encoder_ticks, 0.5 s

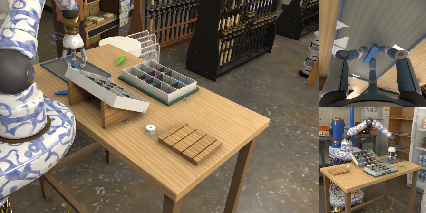R joints -43 50 -3 78 3 51 40, 475 374 26, 0 0 -100, 100 1 0, 30, tips 0 -23 147, 20 11 147, -20 11 147. Torso joints 502. Base. Camera -218 -768 647, 63 56 -53, 69 -72 6
1553,2620,2019,2938,2079,2632,2500,30,0,-23,147,20,11,147,-20,11,147,502,0,0,2048

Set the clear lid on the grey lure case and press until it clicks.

1554,2620,2019,2938,2079,2631,2500,15,0,-17,147,13,8,147,-12,7,147,502,0,0,2048
